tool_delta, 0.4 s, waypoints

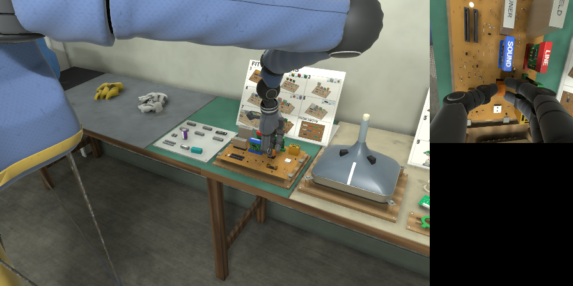R 168 696 1045, 9 99 13, 52 -16 84, 10, tips 0 -17 175, 15 15 177, -15 15 177. Base. Camera 1520, -3 53 85, 100 6 0

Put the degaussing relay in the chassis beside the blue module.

R500497511500500500490t500524489i500482493m500481493
